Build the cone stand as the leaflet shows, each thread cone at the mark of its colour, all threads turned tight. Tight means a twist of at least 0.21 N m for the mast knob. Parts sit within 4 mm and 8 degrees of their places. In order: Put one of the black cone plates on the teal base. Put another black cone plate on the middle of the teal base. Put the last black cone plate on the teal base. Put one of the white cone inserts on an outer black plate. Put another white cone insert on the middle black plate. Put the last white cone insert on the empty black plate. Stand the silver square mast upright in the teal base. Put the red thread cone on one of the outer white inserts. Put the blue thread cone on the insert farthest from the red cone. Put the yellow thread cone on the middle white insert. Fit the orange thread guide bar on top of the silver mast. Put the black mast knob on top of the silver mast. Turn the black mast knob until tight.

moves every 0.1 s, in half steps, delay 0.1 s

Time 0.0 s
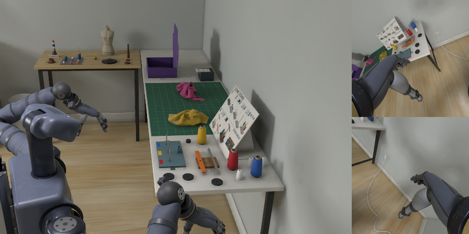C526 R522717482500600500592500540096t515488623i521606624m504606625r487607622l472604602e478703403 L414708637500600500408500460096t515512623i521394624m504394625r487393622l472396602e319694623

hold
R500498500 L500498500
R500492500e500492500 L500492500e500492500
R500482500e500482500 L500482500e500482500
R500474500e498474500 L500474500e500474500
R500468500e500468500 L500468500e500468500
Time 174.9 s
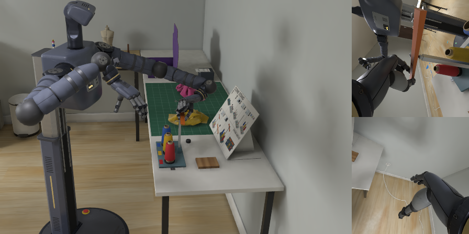C526 R459671606500600500596500473096t515488623i521606624m504606625r487607622l472604602e375657572 L514724710483573434596527504005t514465623i516436625m507455563r490457556l478458551e483686782

L497490505489498493500
L497494503490500491500
L499494504490498491500e494496523
L499494504490498491500
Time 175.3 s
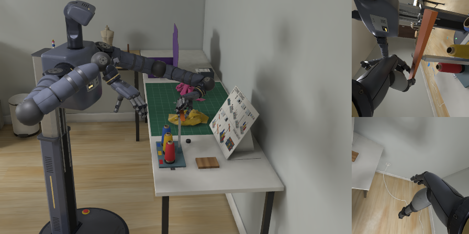C526 R459671606500600500596500473096t515488623i521606624m504606625r487607622l472604602e375657572 L514722710488569429598521504005t514465623i516436625m507455563r490457556l478458551e482686786

L499494506490498491500
L497494503490498491500
L497494503490498491500
L497494503490500491500
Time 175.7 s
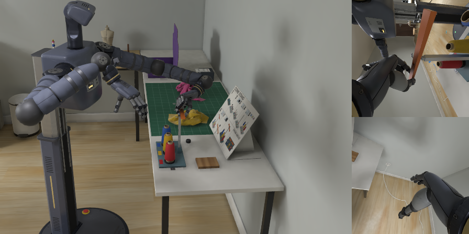C526 R459671606500600500596500473096t515488623i521606624m504606625r487607622l472604602e375657572 L514720711494564424599515504005t514465623i516436625m507455563r490457556l478458551e480686792

L499494506490500491500
L499494504490498491500
L497494503490498491500
L497494505490498491500t508464481
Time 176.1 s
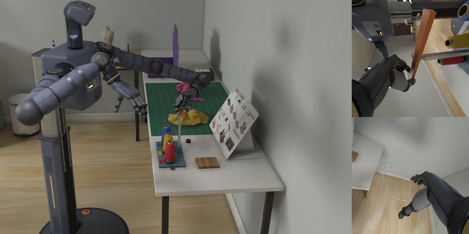C526 R459671606500600500596500473096t515488623i521606624m504606625r487607622l472604602e375657572 L514719712498559419600508504005t514465623i516436625m507455563r490457556l478458551e478687795

L499494504490498491500
L499496504490498491500
L499496504490498491500
L497494503490500491500
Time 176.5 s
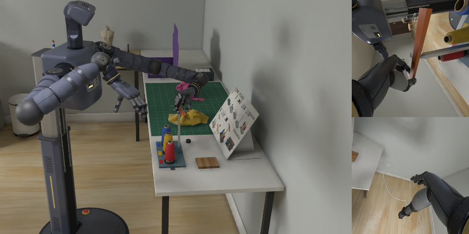C526 R459671606500600500596500473096t515488623i521606624m504606625r487607622l472604602e375657572 L514717712504552415600501505005t518466623i515436625m507455563r490457556l478458551e476688799

L497494503490500491500
L499494504490498491500t501463480i511548469e487514511
L499494504490498491500
L497496503489498493500e487516509
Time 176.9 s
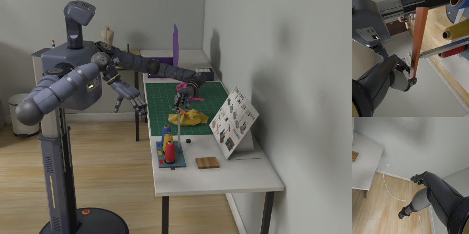C526 R459671606500600500596500473096t515488623i521606624m504606625r487607622l472604602e375657572 L514716713508544410600494506005t518466623i515436625m507455563r490457556l478458551e472691803

L499496504491498494500
L500498502
hold
hold
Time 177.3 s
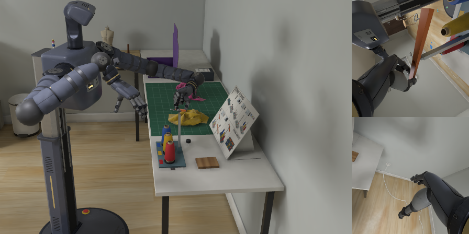C526 R459671606500600500596500473096t515488623i521606624m504606625r487607622l472604602e375657572 L514715714511539409599491508005t518466623i515436625m507455563r490457556l478458551e471692804

hold
hold
L500490500
L500484500500500498500
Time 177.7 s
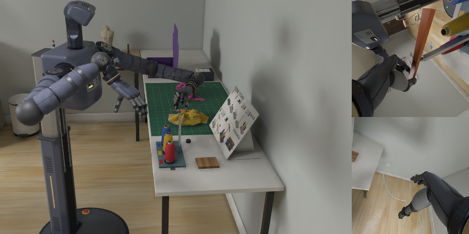C526 R459671606500600500596500473096t515488623i521606624m504606625r487607622l472604602e375657572 L513715713511539409599491508005t518466623i515436625m507455563r490457556l478458551e471692804

L498488500503500495500
L498496500507502496500
L498500500507502496500t501464481
L499502498508500494500
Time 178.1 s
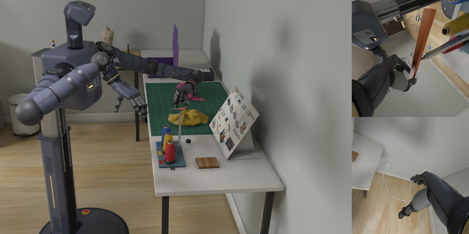C526 R459671606500600500596500473096t515488623i521606624m504606625r487607622l472604602e375657572 L513713713511541410599488507005t518466623i515436625m507455563r490457556l478458551e472691804

L499502498508500494500
L498500500505500495500
L498500500505500495500
L498502500508500494500
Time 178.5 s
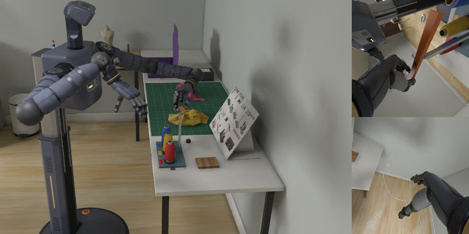C526 R459671606500600500596500473096t515488623i521606624m504606625r487607622l472604602e375657572 L513713713513545412598484506005t514466623i515436625m507455563r490457556l478458551e472690805

L498502500508500494500
L499500498508500494500
L499500498507500496500t508464481
L498500500507500496500
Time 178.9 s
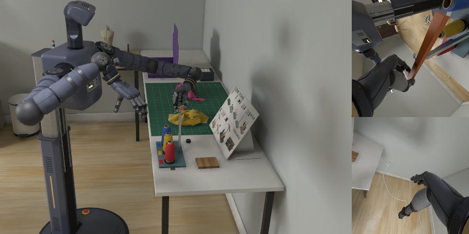C526 R459671606500600500596500473096t515488623i521606624m504606625r487607622l472604602e375657572 L513714713515549414598479505005t512466623i515436625m507455563r490457556l478458551e472688805

L498502500506502493500
L498502500506502493500
L498502500507500496500
L498500500505500495500
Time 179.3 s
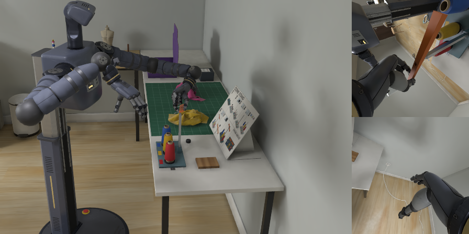C526 R459671606500600500596500473096t515488623i521606624m504606625r487607622l472604602e375657572 L513714713517553417597474503005t514466623i515436625m507455563r490457556l478458551e473687805

L498500500503500497500
hold
hold
L500498500
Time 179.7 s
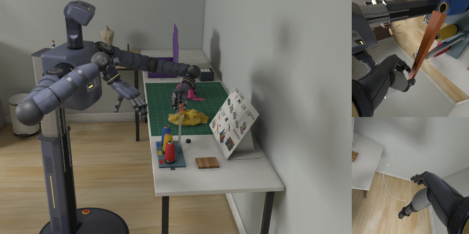C526 R459671606500600500596500473096t515488623i521606624m504606625r487607622l472604602e375657572 L512714713518555418596472502005t514466623i515436625m507455563r490457556l478458551e473687805

hold
hold
hold
L500500500501498502500
L500502500501498504500
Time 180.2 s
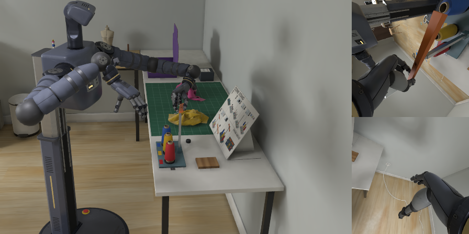C526 R459671606500600500596500473096t515488623i521606624m504606625r487607622l472604602e375657572 L512714713518555419596473503005t514466623i515436625m507455563r490457556l478458551e473687805

L500502502500498506500
L500500502500496506500
L502500500500496506500
L501500502502498507500
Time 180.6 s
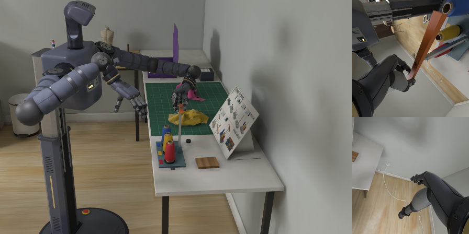C526 R459671606500600500596500473096t515488623i521606624m504606625r487607622l472604602e375657572 L513715713517556419597477505005t514466623i515436625m507455563r490457556l478458551e473687805

L500502502502498507500t508464481
L500502500500496506500
L500502500500496506500
L500500500501496504500
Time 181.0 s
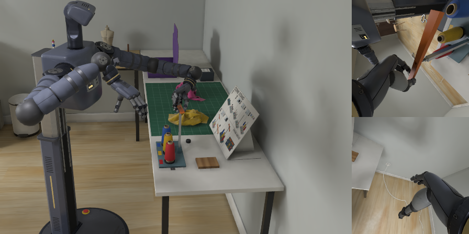C526 R459671606500600500596500473096t515488623i521606624m504606625r487607622l472604602e375657572 L513715713516558420598482507005t516466623i515436625m507455563r490457556l478458551e473687804

L500500500501496504500
L500500502502498507500
L500504502502498507500
L502508500
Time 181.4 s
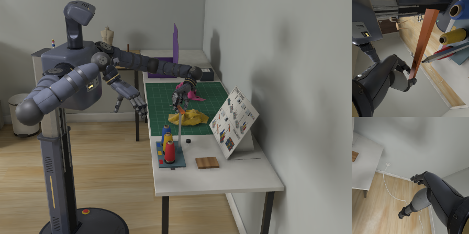C526 R459671606500600500596500473096t515488623i521606624m504606625r487607622l472604602e375657572 L513715713515559421599486509005t518466623i515436625m507455563r490457556l478458551e473687804

L500506500500498502500
hold
Lt502463481
hold
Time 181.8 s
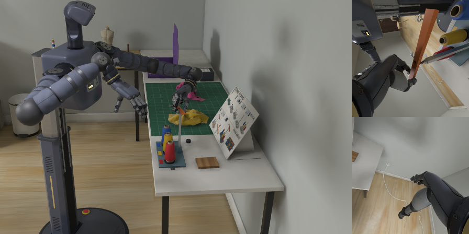C526 R459671606500600500596500473096t515488623i521606624m504606625r487607622l472604602e375657572 L513716713516559421599488510005t518466623i515436625m507455563r490457556l478458551e473688804

L502500500
L506500500
L511498497
L509500498
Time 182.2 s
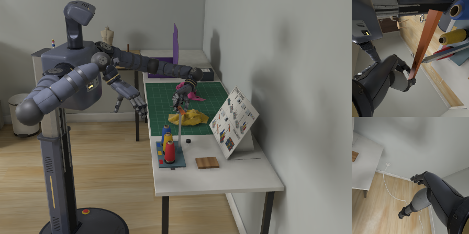C526 R459671606500600500596500473096t515488623i521606624m504606625r487607622l472604602e375657572 L514716713515559421599488510005t516466623i515436625m507455563r490457556l478458551e474688803

hold
L500504500
L498506500
L500508502
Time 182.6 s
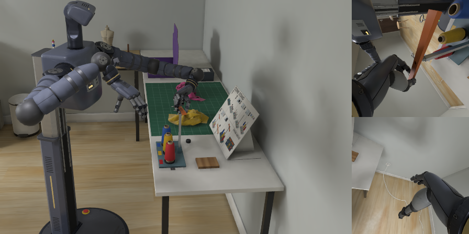C526 R459671606500600500596500473096t515488623i521606624m504606625r487607622l472604602e375657572 L515717713516559421599488510005t516466623i515436625m507455563r490457556l478458551e474688802

L500508502
L500506500
hold
hold
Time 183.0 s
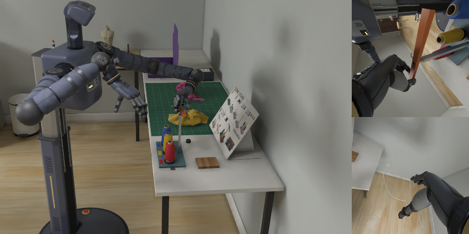C526 R459671606500600500596500473096t515488623i521606624m504606625r487607622l472604602e375657572 L515719713516559421599488510005t516466623i515436625m507455563r490457556l478458551e474689802

hold
L496500501
L494500500
L494500500
L496500501
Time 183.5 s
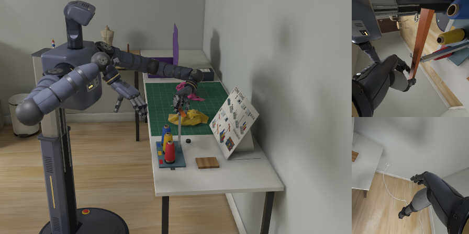C526 R459671606500600500596500473096t515488623i521606624m504606625r487607622l472604602e375657572 L514719713516560421599487510005t516466623i515436625m507455563r490457556l478458551e473689803

L496500501
L494500500
L494500500
L496500501
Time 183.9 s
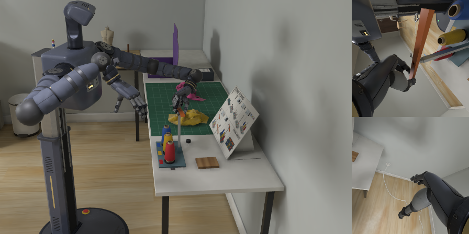C526 R459671606500600500596500473096t515488623i521606624m504606625r487607622l472604602e375657572 L513719713516560421599487510005t516466623i515436625m507455563r490457556l478458551e473689804

L496502501
L496502501
hold
hold
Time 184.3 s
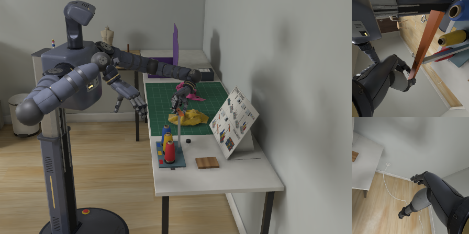C526 R459671606500600500596500473096t515488623i521606624m504606625r487607622l472604602e375657572 L512719713516559421599487510005t516466623i515436625m507455563r490457556l478458551e472689804

L498500500500502498500
L498500501501502496500
L497500503501502496500
L497502503501502496500
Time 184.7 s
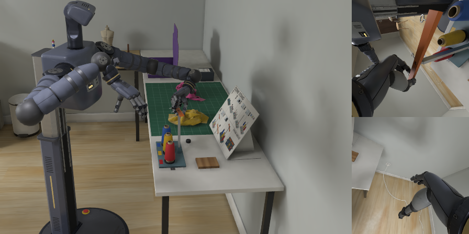C526 R459671606500600500596500473096t515488623i521606624m504606625r487607622l472604602e375657572 L511719713516559421599486509005t516466623i515436625m507455563r490457556l478458551e472689805

L497502503501504496500
L497502503501504496500
L497500503501502494500
L497500503500502494500
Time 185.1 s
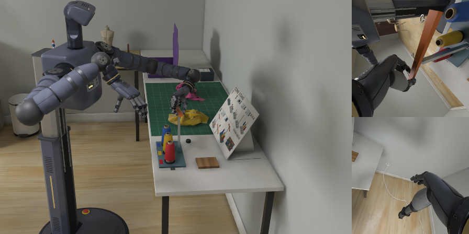C526 R459671606500600500596500473096t515488623i521606624m504606625r487607622l472604602e375657572 L511720714516559421598483507005t516466623i515436625m507455563r490457556l478458551e472689805

L497502503499502496500
L497504503500502498500
L500506502502502500500
L500508500503502503500
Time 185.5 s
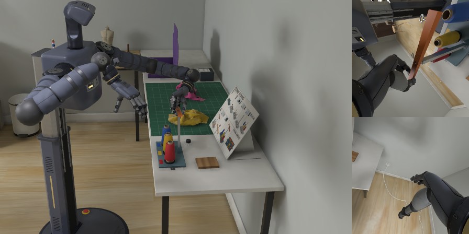C526 R459671606500600500596500473096t515488623i521606624m504606625r487607622l472604602e375657572 L510720715517559421598480505005t515466623i515436625m507455563r490457556l478458551e471689806

L502508499507500506500
L505508497510500511500
L505508497511500513500
L505508497511500513500
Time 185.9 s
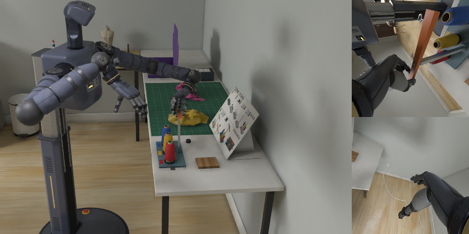C526 R459671606500600500596500473096t515488623i521606624m504606625r487607622l472604602e375657572 L511722714513563424599484504005t515466623i515436625m507455563r490457556l478458551e473689803

L505510495513500514500e517492475
L505508495511500513500e517490475
L503506495509500513500
L505506495508500508500
